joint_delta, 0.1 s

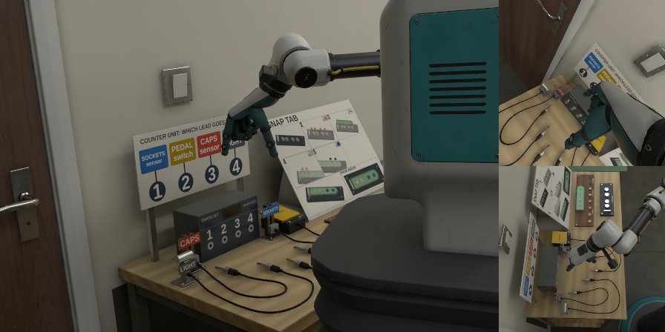R joints -4 82 124 58 -61 40, 443 -401 268, 0 0 -100, 100 -1 0, 68, tips 15 -10 124, 15 103 125, 6 44 75, -10 40 67, -21 39 60. Torso joints 399. Base. Camera -61 731 540, 39 -89 -24, -92 -39 -7

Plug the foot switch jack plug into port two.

R498464493456481539483t500513501i500487500m500500499r500500500l500500499 B500500500
